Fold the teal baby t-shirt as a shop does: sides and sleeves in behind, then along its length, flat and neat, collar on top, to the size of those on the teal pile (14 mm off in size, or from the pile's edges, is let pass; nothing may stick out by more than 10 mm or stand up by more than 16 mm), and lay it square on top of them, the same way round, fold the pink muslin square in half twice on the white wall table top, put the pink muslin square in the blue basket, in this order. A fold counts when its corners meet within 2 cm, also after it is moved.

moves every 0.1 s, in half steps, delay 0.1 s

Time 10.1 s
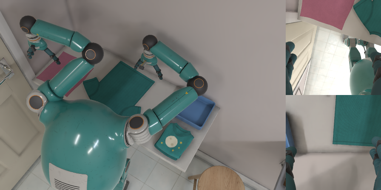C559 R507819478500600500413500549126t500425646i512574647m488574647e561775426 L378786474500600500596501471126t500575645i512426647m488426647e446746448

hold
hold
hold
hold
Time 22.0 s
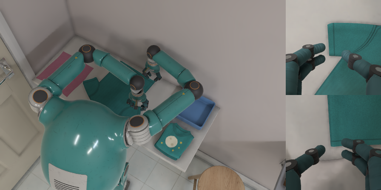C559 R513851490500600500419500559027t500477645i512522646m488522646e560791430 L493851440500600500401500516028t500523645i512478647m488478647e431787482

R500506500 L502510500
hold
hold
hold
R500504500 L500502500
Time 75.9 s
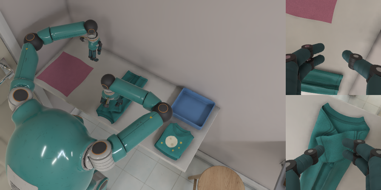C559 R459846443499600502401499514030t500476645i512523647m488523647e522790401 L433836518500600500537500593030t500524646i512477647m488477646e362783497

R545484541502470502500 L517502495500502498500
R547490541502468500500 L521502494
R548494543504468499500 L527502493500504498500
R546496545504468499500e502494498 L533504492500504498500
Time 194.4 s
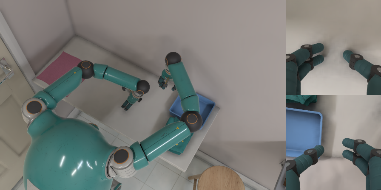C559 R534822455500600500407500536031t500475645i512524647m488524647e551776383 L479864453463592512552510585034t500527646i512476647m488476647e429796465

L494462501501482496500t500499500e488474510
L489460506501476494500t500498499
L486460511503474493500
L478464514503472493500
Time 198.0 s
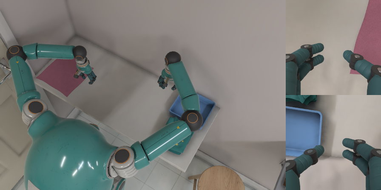C559 R533822456500600500406500535031t500475645i512524647m488524647e552776384 L421845482500600500414500551033t500526645i512476647m488476647e347779472

R504500499 B498474526
B498479521
B499488513
hold
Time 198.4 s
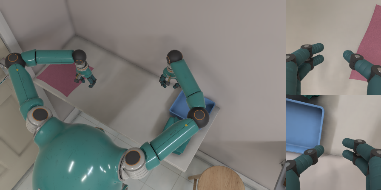C559 R536822458500600500404500528031t500475645i512524647m488524647e559776388 L421845475500600500410500544033t500526645i512476647m488476647e348779461

hold
hold
hold
hold
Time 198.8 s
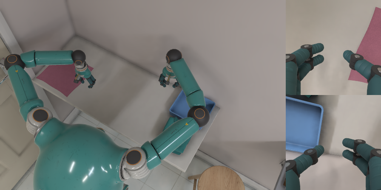C559 R535822459500600500404500528031t500475645i512524647m488524647e559776389 L420845475500600500410500544033t500526645i512476647m488476647e348779460

hold
hold
L489502510
L479504522500502500500
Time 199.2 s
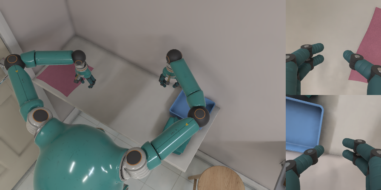C559 R535822459500600500404500528031t500475645i512524647m488524647e559776389 L421845475500600500410500544033t500526645i512476647m488476647e348779460

L471506531500504500500
L465508534500504498500
L462510539500504498500
L459512543500504500500
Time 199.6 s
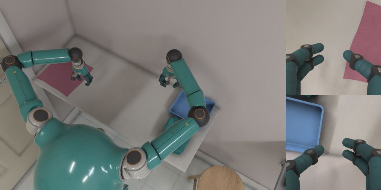C559 R535822459500600500404500528031t500475645i512524647m488524647e559776389 L415846481500600500411500546033t500526645i512476647m488476647e344779458

L457516544500504500500
L457522544500504500500
L460528541500506500500
L465534536
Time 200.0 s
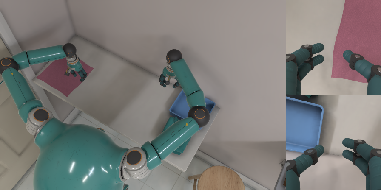C559 R535822459500600500404500528031t500475645i512524647m488524647e559776389 L406850490501600499412501548033t500526645i512476647m488476647e340780455

L472540529502504498500
L481544521502504498500
L488540512500504500500
L495534505e505504503
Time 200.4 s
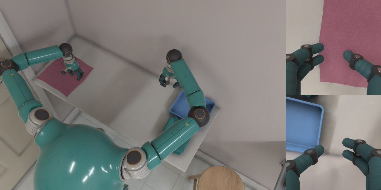C559 R535822459500600500404500528031t500475645i512524647m488524647e559776389 L400858497502600499414502551033t500526645i512476647m488476647e339783455

L500524500e505502503
L500512500
L500512500
L500508502
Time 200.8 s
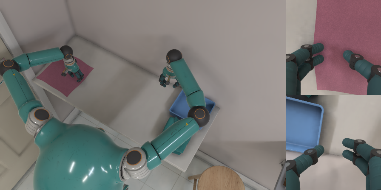C559 R535822459500600500404500528031t500475645i512524647m488524647e559776389 L399864497501600499415502552033t500526645i512476647m488476647e340784456

L500510500
L500508500
L500506500
L500502500
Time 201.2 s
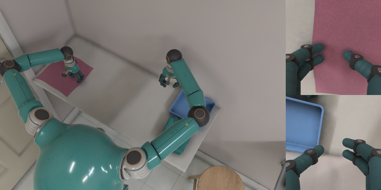C559 R535822459500600500404500528031t500475645i512524647m488524647e559776389 L399866497501600499415502552033t500526645i512476647m488476647e340785456

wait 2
L500502500
L500504500
L502504498
L504504497t500500501
L506504497
L507504495
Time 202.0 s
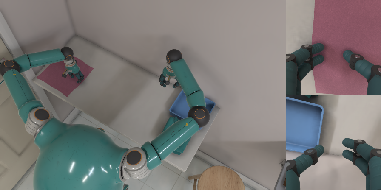C559 R535822459500600500404500528031t500475645i512524647m488524647e559776389 L399866497501600499415501552033t500526645i512476647m488476647e340785456

L509504494
L509504494
L507504495
L505504495
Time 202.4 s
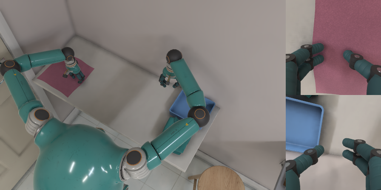C559 R535822459500600500404500528031t500475645i512524647m488524647e559776389 L401866497501600499415501552033t500526646i512476647m488476647e341785456

hold
Lt500499500
hold
hold
L511504494
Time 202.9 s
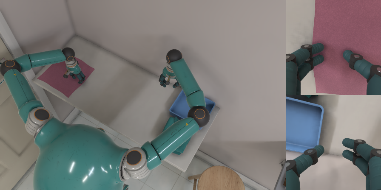C559 R535822459500600500404500528031t500475645i512524647m488524647e559776389 L401866496501600499415501552033t500526646i512476647m488476647e341786456

L520504488
L528504485
L530504483
L535504480t500499499
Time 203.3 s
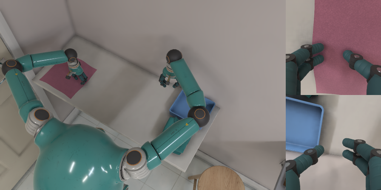C559 R535822459500600500404500528031t500475645i512524647m488524647e559776389 L405866494501600499415501552033t500526646i512476647m488476647e342786457

L539504477
L542504475
L546504474
L548504474t500501500
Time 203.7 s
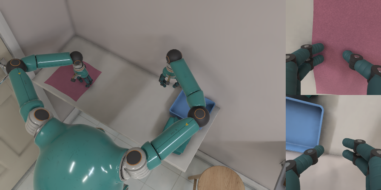C559 R535822459500600500404500528031t500475645i512524647m488524647e559776389 L414866489501600499415501552032t500525645i512476647m488476647e346788460

L552502471e536504518
L556504468t500501501
L558504468
L557504466
